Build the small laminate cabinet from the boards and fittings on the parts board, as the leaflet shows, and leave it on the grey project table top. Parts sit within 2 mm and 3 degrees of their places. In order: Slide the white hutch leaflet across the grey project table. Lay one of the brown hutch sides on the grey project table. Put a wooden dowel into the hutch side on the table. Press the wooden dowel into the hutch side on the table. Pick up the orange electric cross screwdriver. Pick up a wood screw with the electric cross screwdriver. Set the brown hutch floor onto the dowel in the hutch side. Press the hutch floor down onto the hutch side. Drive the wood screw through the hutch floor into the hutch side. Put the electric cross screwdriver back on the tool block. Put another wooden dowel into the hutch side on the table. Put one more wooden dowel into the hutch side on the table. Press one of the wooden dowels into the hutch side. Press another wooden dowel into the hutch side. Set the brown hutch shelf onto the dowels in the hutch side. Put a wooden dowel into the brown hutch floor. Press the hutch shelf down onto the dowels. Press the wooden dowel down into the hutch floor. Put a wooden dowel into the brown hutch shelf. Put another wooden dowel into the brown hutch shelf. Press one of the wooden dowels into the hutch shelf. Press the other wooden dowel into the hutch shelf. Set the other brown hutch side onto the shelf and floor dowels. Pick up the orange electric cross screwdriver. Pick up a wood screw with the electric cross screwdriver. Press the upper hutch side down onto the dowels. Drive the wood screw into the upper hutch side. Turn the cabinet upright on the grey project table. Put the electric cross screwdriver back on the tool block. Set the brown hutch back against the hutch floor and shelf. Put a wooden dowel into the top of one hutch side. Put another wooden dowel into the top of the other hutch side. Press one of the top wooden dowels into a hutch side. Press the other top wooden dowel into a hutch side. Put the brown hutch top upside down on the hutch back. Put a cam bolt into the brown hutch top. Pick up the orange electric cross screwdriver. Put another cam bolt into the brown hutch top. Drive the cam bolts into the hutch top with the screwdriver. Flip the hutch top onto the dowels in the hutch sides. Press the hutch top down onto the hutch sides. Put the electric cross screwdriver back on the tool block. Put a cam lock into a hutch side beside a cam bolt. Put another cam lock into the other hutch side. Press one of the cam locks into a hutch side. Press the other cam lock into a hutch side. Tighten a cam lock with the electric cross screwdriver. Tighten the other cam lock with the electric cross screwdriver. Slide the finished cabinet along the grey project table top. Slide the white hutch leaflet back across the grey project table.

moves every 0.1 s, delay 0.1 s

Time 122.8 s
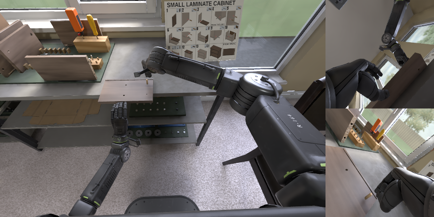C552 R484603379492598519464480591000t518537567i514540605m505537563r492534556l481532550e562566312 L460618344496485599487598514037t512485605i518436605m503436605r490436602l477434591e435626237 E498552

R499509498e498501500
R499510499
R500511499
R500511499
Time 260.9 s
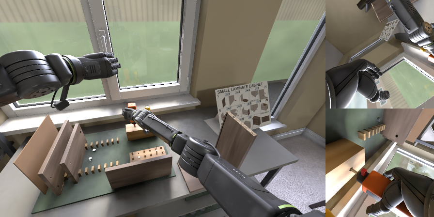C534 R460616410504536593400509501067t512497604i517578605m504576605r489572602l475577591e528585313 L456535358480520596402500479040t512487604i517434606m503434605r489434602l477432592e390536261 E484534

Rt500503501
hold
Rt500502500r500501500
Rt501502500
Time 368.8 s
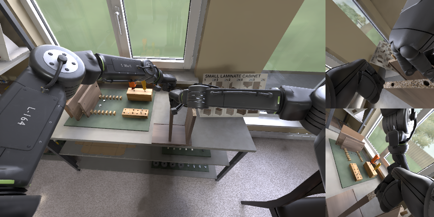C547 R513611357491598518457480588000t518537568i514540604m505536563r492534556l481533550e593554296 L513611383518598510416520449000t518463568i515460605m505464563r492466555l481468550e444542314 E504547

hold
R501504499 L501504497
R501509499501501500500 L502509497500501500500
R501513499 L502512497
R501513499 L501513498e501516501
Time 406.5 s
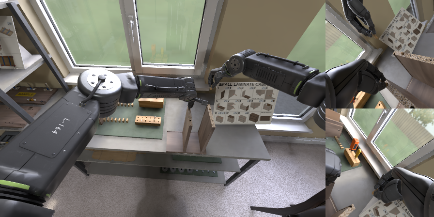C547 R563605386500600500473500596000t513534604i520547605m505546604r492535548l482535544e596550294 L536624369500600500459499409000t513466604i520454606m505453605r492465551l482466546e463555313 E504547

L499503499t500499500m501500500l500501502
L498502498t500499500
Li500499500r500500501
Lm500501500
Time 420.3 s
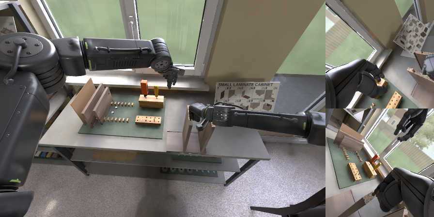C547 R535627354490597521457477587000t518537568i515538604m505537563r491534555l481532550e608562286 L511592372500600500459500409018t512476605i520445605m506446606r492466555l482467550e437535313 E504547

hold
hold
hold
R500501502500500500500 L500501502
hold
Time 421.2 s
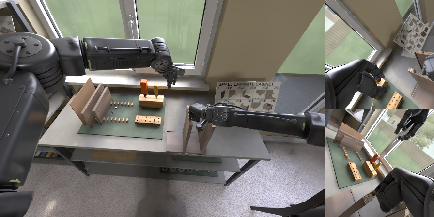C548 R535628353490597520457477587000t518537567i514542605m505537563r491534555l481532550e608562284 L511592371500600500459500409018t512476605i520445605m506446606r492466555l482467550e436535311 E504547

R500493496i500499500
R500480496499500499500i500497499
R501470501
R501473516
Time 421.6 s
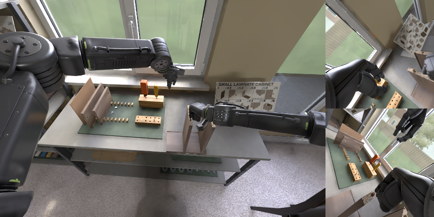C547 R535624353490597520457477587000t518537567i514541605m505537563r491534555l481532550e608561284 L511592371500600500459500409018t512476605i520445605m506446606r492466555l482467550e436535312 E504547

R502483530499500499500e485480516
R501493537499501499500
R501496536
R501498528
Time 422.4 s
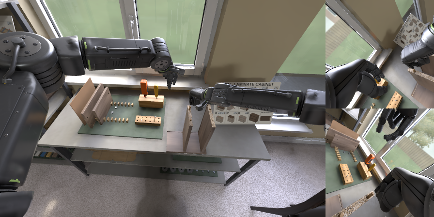C547 R537618369491598518457479588000t518537567i514541605m505537563r491534555l481532550e601553291 L511592371500600500459500409018t512476605i520445605m506446606r492466555l482467550e436535311 E504547

hold
hold
R499503500
R499507501
R499510501
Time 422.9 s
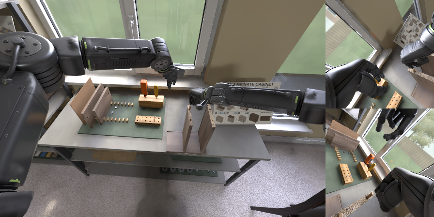C547 R537619369491598518457480588000t518537567i514541605m505537563r491534555l481532550e601553291 L511592371500600500459500409018t512476605i520445605m506446606r492466555l482467550e436535312 E504547

R499511500
R499511499
R499511498
R500512498i500499500
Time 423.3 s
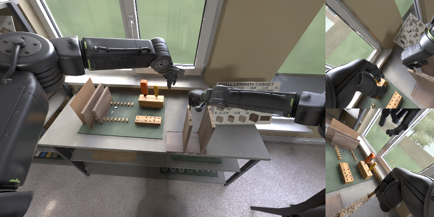C547 R537622370491598518457480588000t518537567i514540605m505537563r491534555l481532550e600555292 L511592371500600500459500409018t512476605i520445605m506446606r492466555l482467550e436535312 E504547

R500515498
R500517499
R500519499
R501521499i500501500
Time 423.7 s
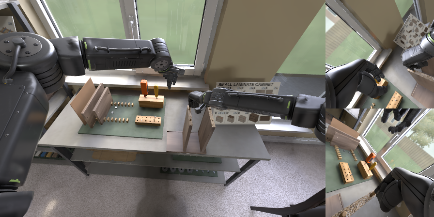C547 R537624371491598519457479588000t518537567i515539604m505537563r491534555l481532550e600557293 L511592371500600500459500409018t512476605i520445605m506446606r492466555l482467550e437535312 E504547

R501523498
R501525498
R501526498i499503501
R501525498498501499500i499504501
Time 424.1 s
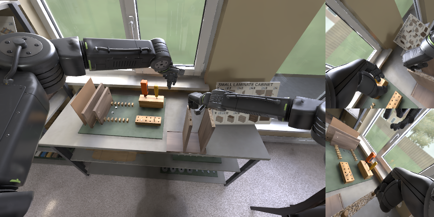C547 R537626371490598520457478588000t518537567i515538604m505537563r491534555l481532550e599559294 L511592372500600500459500409018t512476605i520445605m506446606r492466555l482467550e437535313 E504547

hold
Ri499503501
R502522498498500499500i499506502
Re496507502
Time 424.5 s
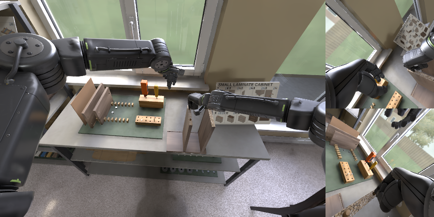C547 R537627372491598519458478588000t518537567i515538604m505537563r491534555l481532550e599560294 L511592372500600500459500409018t512476605i520445605m506446606r492466555l482467550e437536314 E504547

Ri499504501
Ri499504501
Ri499504501
R501521499
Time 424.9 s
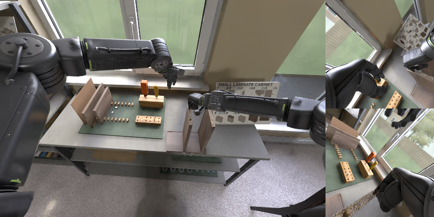C547 R537627372490598519458478588000t518537567i515539604m505537563r491534555l481532550e599559295 L511592372500600500459500409018t512476605i520445605m506446606r492466555l482467550e437536314 E504547

hold
R501514499i499505502
R501501498
R501490499i499506502
R501481499i499504501
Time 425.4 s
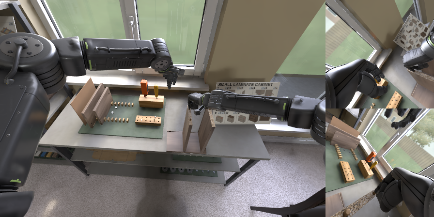C547 R537627371491598518458480588000t518537567i514541605m505537563r491534555l481532550e599558294 L511592372500600500459500409018t512476605i520445605m506446606r492466555l482467550e437535313 E504547

R500475498
R500476496i500499500
R499483496i500497499
R499491497
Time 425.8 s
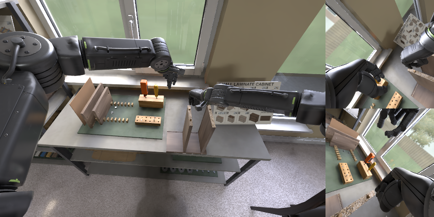C548 R537620369491598518458480588000t518537567i514543605m505537563r491534555l481532550e600554291 L511591371500600500459500409018t512476605i520445605m506446606r492466555l482467550e436535311 E504547

R499496499i500498499
Ri500499500
hold
hold
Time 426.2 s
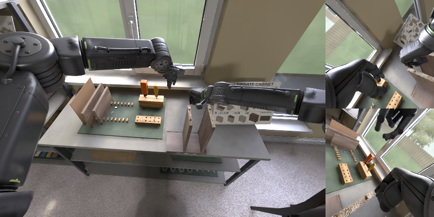C547 R537618370491598518458480588000t518537567i514541605m505537563r491534555l481532550e600553291 L511592371500600500459500409018t512476605i520445605m506446606r492466555l482467550e436535311 E504547

hold
hold
Lt500504501i500495502m500498500r500500501
Lt500514502i500484503m499489502r500503510l500501504
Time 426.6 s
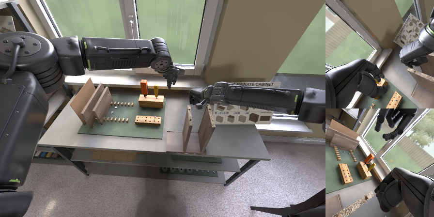C547 R537618370491598518457480588000t518537567i514540605m505537563r491534555l481532550e600553291 L511592371500600500459500409018t512476605i520445605m506445606r492466555l482467550e436535312 E504547

Lt500526501i498475501m499477502r498491534l500500522
Lt500529498i497473497m498473500r498466545l497480538
Lt501521496m498477497r497445533l493450532
Lr499459513l494451514
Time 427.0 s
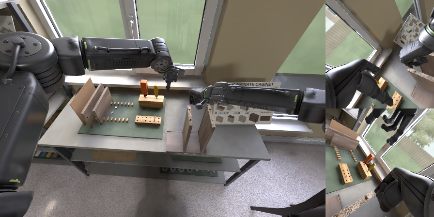C547 R537618370491598518457480588000t518537567i514540605m505537563r491534555l481532550e600553291 L511592371500600500459500409073t512504605i518416606m504420607r489447599l481458583e436535311 E504547

Lt500504499i500497499r501479500l497470498
Lm500498500r501490498l500488495
Ll500493497
R502500499 L500500499500501500500t500493501i500503501m500504500r500500499l500506503
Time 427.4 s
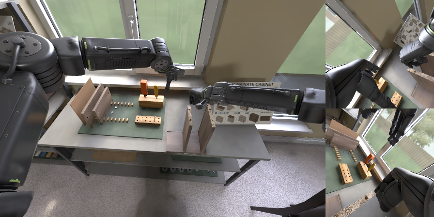C547 R537618370491598518457480588000t518537567i514540605m505537563r491534555l481532550e600553291 L511592371500600500459500409081t513510603i518411604m503411605r490413603l476415587e436535312 E504547

R518500497 L500502498500508500500t500489501i500509501m500510500r500509500l500507503
R537500496e516491487 L500504498500515500500t500487501i500512501m500512500r500511500l501509504e497506501
R553499495e522487482 L500506498500520500500t500488500i500511500m500512500r500511500l500510502e493513501
R556499495e520485481 L500506498500523500500t500488500i500510500m500512500r500511500l500505501e494515502
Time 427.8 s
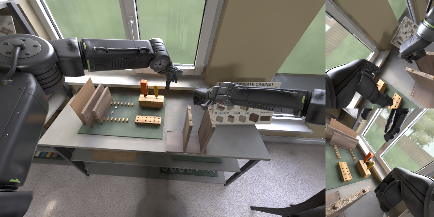C547 R544619369491598518457480588000t518537567i514540605m505537563r491534555l481532550e603552289 L511593371499600500450500413063t513498605i518422606m503422605r490421602l477424591e436536312 E504547

R541499496e514489486 L500506497500524500500t500494500i500510500m500511500r500511500l500504500
R521499497e505494495 L500506498500524499500t500495500i500503500m500505500r500504500l500503500
Re500498500 L499507498500523499500t500497500i500504500m500503500r500504500
L498507498500523499500t500497500i500501500m500501500
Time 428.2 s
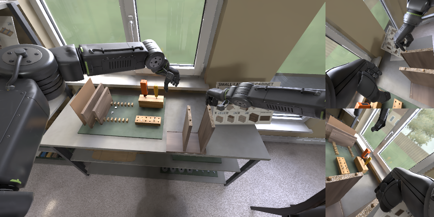C547 R557618368491598518457480588000t518537567i514540605m505537563r491534555l481532550e608548284 L511595371499600500429499430044t513489605i518431606m503433605r490432602l477431592e433540312 E504547

L499507498500524499500t500493499i500504499m500502499
L500506498500524500500t500499500i500501500m500501500
L501506497500524500500t500501500
L500507497501524500500
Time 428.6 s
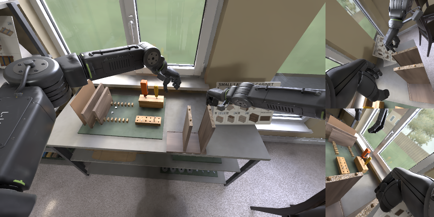C547 R557619368491598518457480588000t518537567i514540605m505537563r491534555l481532550e609548284 L512597370500600500413499451038t513485604i517434605m503434605r490434603l477432592e433547313 E504547

L500507497500524500500
L499507498500524500500
L500507498500524500500
L500507497500523500500
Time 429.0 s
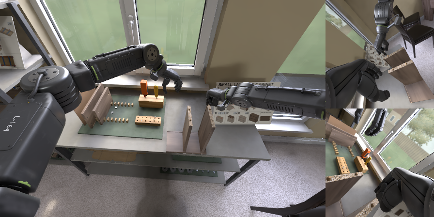C547 R557619368491598518457480588000t518537567i514540605m505537563r491534555l481532550e609548284 L512600370499600500403499477040t513487604i517434606m503434605r490434603l477432592e436553314 E504547

L500506497500521500500
L499504498500518500500
L499503498500514500500
L499502498501510500500
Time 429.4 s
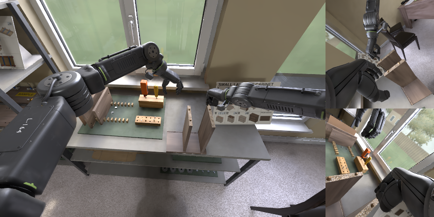C547 R557619368491598518457480588000t518537567i514540605m505537563r491534555l481532550e609548284 L512602370500600500400500501040t513487604i517434606m503434605r490434603l477432592e442557314 E504547

L499501498501506500500
hold
L499500498500501500500
hold
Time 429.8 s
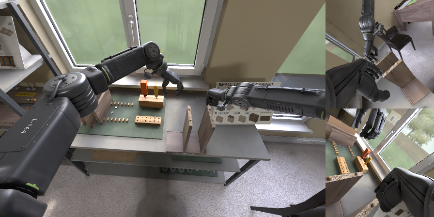C547 R557619368491598518457480588000t518537567i514540605m505537563r491534555l481532550e609548284 L512602370500600500400500508040t513487604i517434606m503434605r490434603l477432592e445557314 E504547

hold
hold
B501502500
B503506500
B506513500
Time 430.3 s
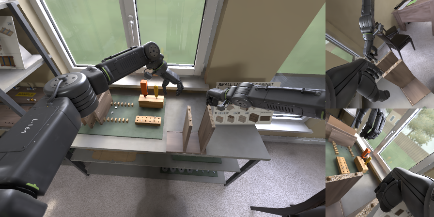C547 R557619368491598518457480588000t518537567i514540605m505537563r491534555l481532550e609548284 L512603370499600500400499508040t513487604i517434606m503434605r490434603l477432592e445557314 E504547

B510521500
B514529500
B517536500
B520542501
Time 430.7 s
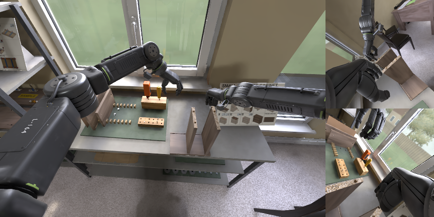C547 R556619369491598518457480588000t518537567i514540605m505537563r491534555l481532550e607548285 L511602370499600500400499508040t513487604i517434606m503434605r490434603l477432592e444558315 E504547

B522548501
B525553500
B527557500
B529560500
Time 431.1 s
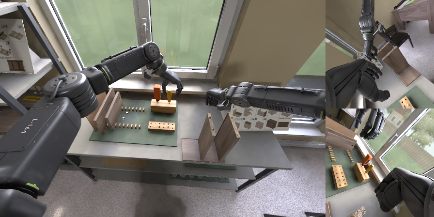C547 R556619369491598518457480588000t518537567i514540605m505537563r491534555l481532550e608548284 L511603370499600500400499508040t513487604i517434606m503434605r490434603l477432592e444558315 E504547

B530563501
B531566501
B531567500
B531567500
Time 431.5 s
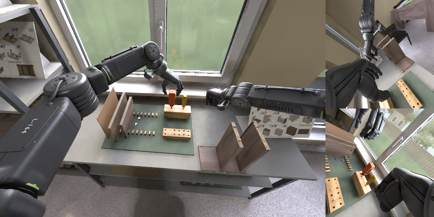C547 R556619368491598518457480588000t518537567i514540605m505537563r491534555l481532550e608548284 L512603370499600500400499508040t513487604i517434606m503434605r490434603l477432592e445558314 E504547

B531566501
B531565501
B530562500
B528559500
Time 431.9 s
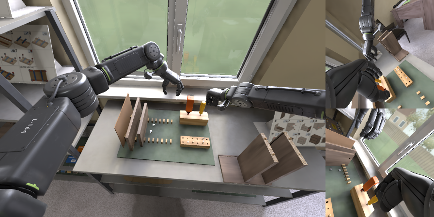C547 R557618368491598518457480588000t518537567i514540605m505537563r491534555l481532550e609548284 L512603370500600500400500508040t513487604i517434606m503434605r490434603l477432592e445557314 E504547

B526555500
B524551500
B521545500
B518539501
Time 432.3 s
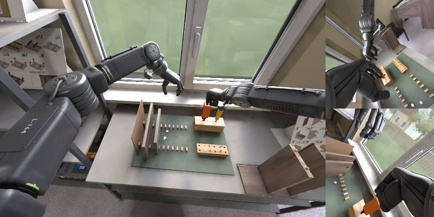C548 R557619368491598518457480588000t518537567i514540605m505537563r491534555l481532550e610548283 L512603369500600500400500508040t513487604i517434606m503434605r490434603l477432592e446557314 E504547

B516533501
B513526500
B509519500
B505511500
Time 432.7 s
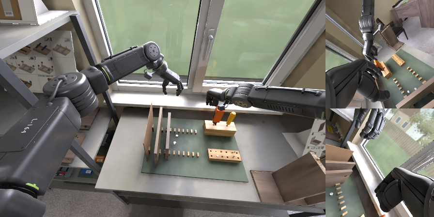C548 R557618368492598518457480588000t518537567i514540605m505537563r491534555l481532550e610548283 L512603370500600500400500508040t513487604i517434606m503434605r490434603l477432592e446557314 E504547

hold
hold
hold
hold
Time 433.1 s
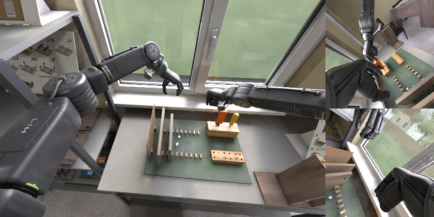C548 R557618368491598518457480588000t518537567i514540605m505537563r491534555l481532550e609548283 L512602370500600500400500508040t513487604i517434606m503434605r490434603l477432592e445557314 E504547

hold
hold
hold
hold
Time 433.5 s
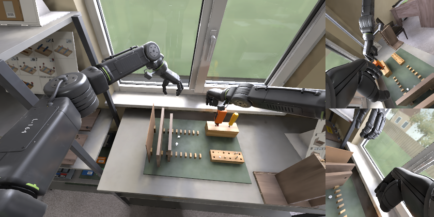C547 R557619368491598518457480588000t518537567i514540605m505537563r491534555l481532550e609548284 L512603370500600500400500508040t513487604i517434606m503434605r490434603l477432592e445557314 E504547

hold
R499500498 L499500498
R499504499e498504502 L499504498e504505500
R498510499e498511502 L499510498e504511500
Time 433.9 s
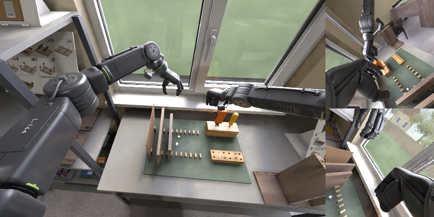C547 R557619368491598518457480588000t518537567i514540605m505537563r491534555l481532550e609548284 L512603370499600500400499508040t513487604i517434606m503434605r490434603l477432592e445557314 E504547

R498518499e498518502 L499518498e504518500
R499525498e497524503 L499525498e504524500
R499526498e498525502 L499526499e504525500
R499526498e498526502 L499526499e504527500
